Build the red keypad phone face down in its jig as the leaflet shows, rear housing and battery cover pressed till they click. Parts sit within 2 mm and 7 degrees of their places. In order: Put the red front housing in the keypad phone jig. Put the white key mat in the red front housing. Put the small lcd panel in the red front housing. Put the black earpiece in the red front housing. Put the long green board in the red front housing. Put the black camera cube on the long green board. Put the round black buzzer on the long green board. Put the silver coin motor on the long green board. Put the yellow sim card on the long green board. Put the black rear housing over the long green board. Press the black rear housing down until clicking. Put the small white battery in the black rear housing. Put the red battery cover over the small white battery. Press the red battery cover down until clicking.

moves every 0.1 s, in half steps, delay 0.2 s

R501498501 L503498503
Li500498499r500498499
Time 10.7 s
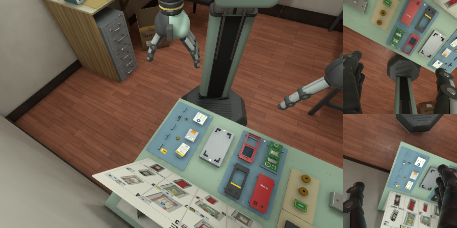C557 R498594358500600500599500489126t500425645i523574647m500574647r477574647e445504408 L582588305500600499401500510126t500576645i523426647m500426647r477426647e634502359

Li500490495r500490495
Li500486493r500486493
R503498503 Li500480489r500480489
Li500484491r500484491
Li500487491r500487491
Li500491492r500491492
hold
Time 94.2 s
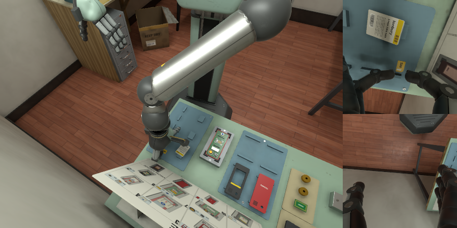C557 R436593383500600500593500464126t500425645i523574647m500574647r477574647e402509448 L485660310500600500461500408016t500518629i523402633m500484631r477399631e545551338

L504498502
L504498502i500496496
hold
hold
L503510500i500497497
L503520500497500500500i500496496
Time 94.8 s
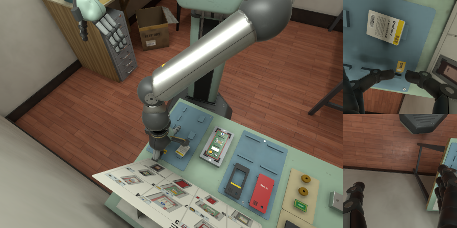C557 R436593383500600500593500464126t500425645i523574647m500574647r477574647e402509448 L486660310500600500461500408016t500518629i523400632m500484631r477399631e545551338

L503522503i500496496
L501518501i500496496e494526505
Li500496496
Li500498498
Li500497498
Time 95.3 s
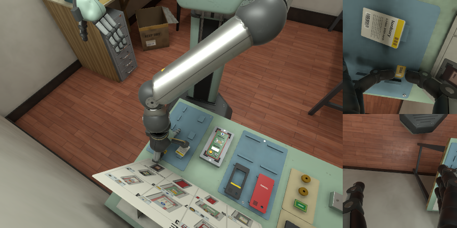C557 R436594383500600500593500464126t500425645i523574647m500574647r477574647e402509448 L485664309500600499461499408015t500517629i523401632m500484630r477399631e545555339

hold
L503502503t500498500i500496496m500502500
L503502503499498501500t500495500i500498498m500505500
L503504503
Lm500505500
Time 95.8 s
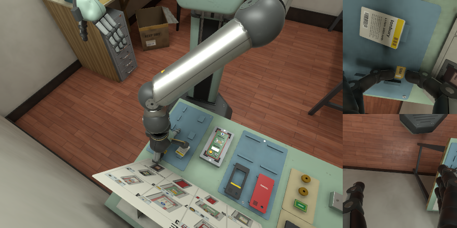C557 R436593383500600500593500464126t500425645i523574647m500574647r477574647e402509448 L486665309500600499461499408014t500517629i523398630m500485630r477399631e545555339

Lt500501500m500500501
Li500503502m500502499r500501500
Lt500500499i500505504r500501501
Li500505504r500502502
hold
L503502503
L503498503
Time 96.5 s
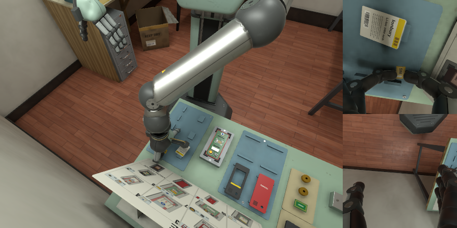C557 R436593383500600500593500464126t500425645i523574647m500574647r477574647e402509448 L486665310500600499462499408009t500515628i523400631m500488630r477399631e545556339

L501486501
L503472500i500504503r500502502
L510452502i500504503
L522438504499502501500
L552442507500504500500
L580456509501504499500
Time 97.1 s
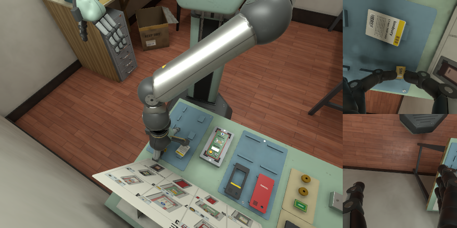C557 R436593383500600500593500464126t500425645i523574647m500574647r477574647e402509448 L487657310500600498461499408009t500515628i523404634m500488630r477401633e550549336

L598476512501504499500
L603492513503506500500
L603498513503506500500
L603500513501506499500e589482488
L605500514500506500500e588482494
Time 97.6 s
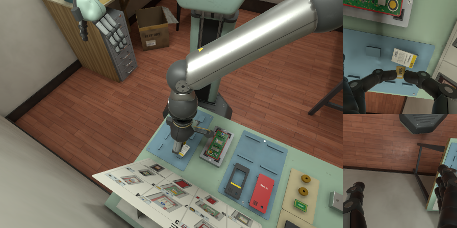C557 R436593383500600500593500464126t500425645i523574647m500574647r477574647e402509448 L509650312500600499457499410009t500515628i523405635m500488630r477402633e575541328

L600506513503506500500
L587518511
L570530510501502499500
L546534507
L520530504
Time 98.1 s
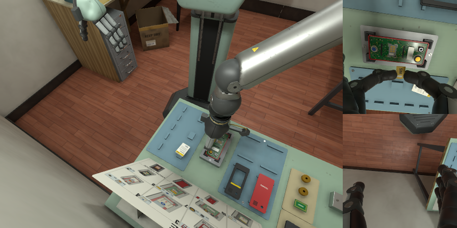C557 R436593383500600500593500464126t500425645i523574647m500574647r477574647e401509448 L535653316500600500453500412009t500515628i523405635m500488630r477402633e596539328

L504516502
hold
hold
hold
hold
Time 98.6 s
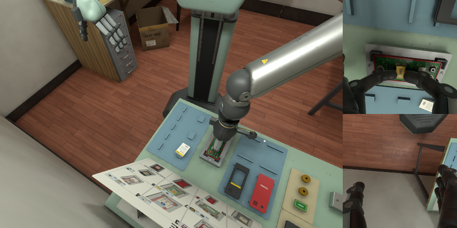C557 R436593383500600500593500464126t500425645i523574647m500574647r477574647e402509448 L539658316500600500453500412009t500515628i523405635m500488630r477402633e597542328

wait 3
L499500501499502501500
L500504503497506500500
L501506501497508500500e501516499
L501504501
L503502500
L501502501
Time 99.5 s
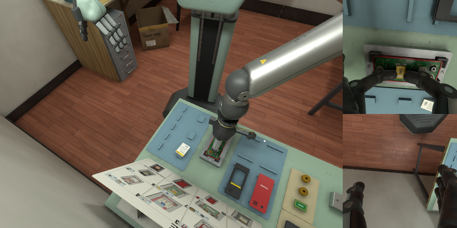C557 R436593383500600500593500464126t500425645i523574647m500574647r477574647e401509448 L538659316500600499449499414009t500515628i523405635m500488630r477402633e598544327

L501502501
hold
hold
Lt500499500
Lm500501500
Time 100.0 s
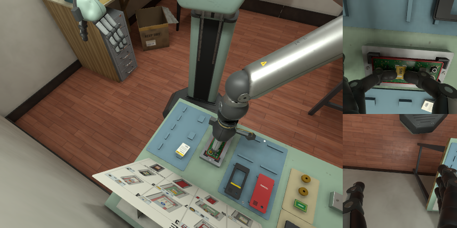C557 R436593383500600500593500464126t500425645i523574647m500574647r477574647e401509448 L538660316500600499449499414009t500515628i523405635m500488630r477402633e598544327

Lt500501500m500499500
hold
Lt500502500m500498500
Lt500502500m500498500
Lt500503500m500497500
Lt500503500m500498500
Lt500503500
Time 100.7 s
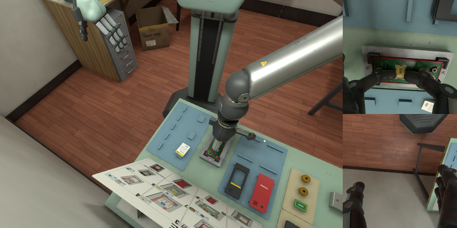C557 R436593383500600500593500464126t500425645i523574647m500574647r477574647e401509448 L538660316500600499449499414014t500517628i523405635m500485630r477402633e598544327

hold
Lt500502500
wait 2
L504484499t500503501m500499500
L507468493
L520460474t500500501i500497498m500498500r500498499
L536462453i500495496r500497497
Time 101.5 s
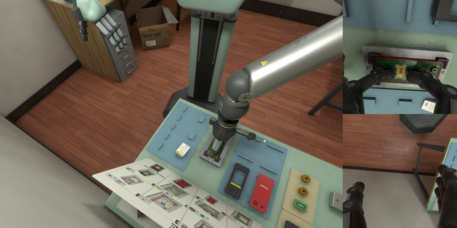C557 R436593383500600500593500464126t500425645i523574647m500574647r477574647e401509448 L539657315500600499449499414018t500520628i523405635m500484630r477402633e599542328

L550476432503500500500i500494495r500497497
L559492421i500495496r500497497
L559508424m500499500
L549518435e510526499
L531524459e509534498
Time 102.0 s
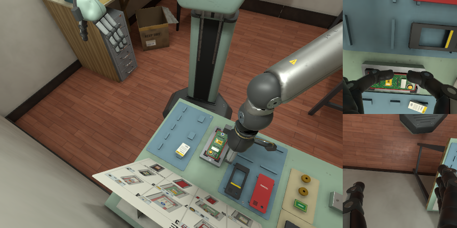C557 R436593383500600500593500464126t500425645i523574647m500574647r477574647e401509448 L550652299500600500449500414020t500520629i523399630m500483630r477402633e606540329

L517524480e503530497
L506514495e496516498
L501504499e496508498
Le496500498
L501498501
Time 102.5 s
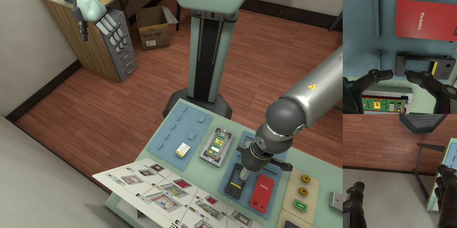C557 R436593383500600500593500464126t500425645i523574647m500574647r477574647e402509448 L556657291500600500449500414020t500520629i523398629m500482630r477402633e607546329

hold
L501500501
L500510503i500499500
L500520503
L501520501497500500500
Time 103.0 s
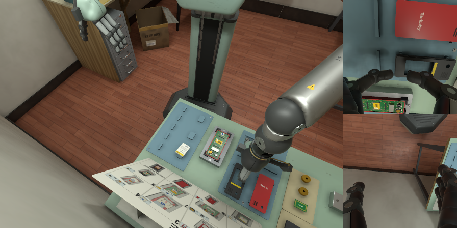C557 R436593383500600500593500464126t500425645i523574647m500574647r477574647e402509448 L556658291500600500449500414020t500520629i523398629m500482630r477402633e607546329

L501518501
hold
hold
L501498501
hold
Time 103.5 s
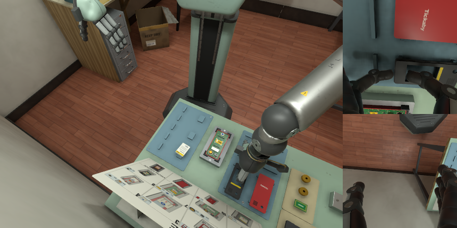C557 R436593383500600500593500464126t500425645i523574647m500574647r477574647e402509448 L556662291500600499449499414020t500520629i523399630m500482630r477402633e606548329

Lt500498500m500501500r500496496
Lt500495500m500505500
hold
Lt500496500
Lt500497500m500505500
Lt500501500m500501500
Lt500499499i500501501m500504498r500498498
Lt500499498i500504503r500501500
Lt500497498i500505504m500505498r500502501
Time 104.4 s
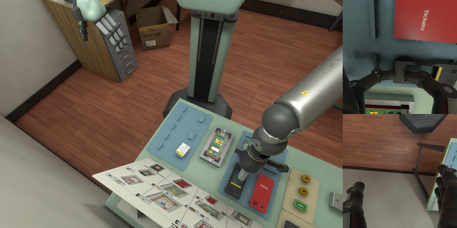C557 R436593383500600500593500464126t500425645i523574647m500574647r477574647e402509448 L556662291500600499449499414012t500516629i523399630m500486631r477402633e606548329

L501496501i500505504r500501501
L500492503i500506505r500499500
L500484503i500506505r500499499
L500474506i500504503
L495456515i500501500r500502501
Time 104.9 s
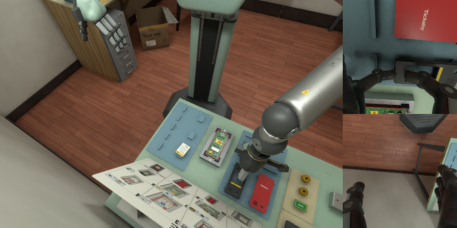C557 R436593383500600500593500464126t500425645i523574647m500574647r477574647e402509448 L556660292501600499449499414012t500516629i523406637m500487631r477406637e606547329

L487448533i500499499r500504502
L478458560
L471476582r500505503
L466490591501500501500
L466500591e490498498
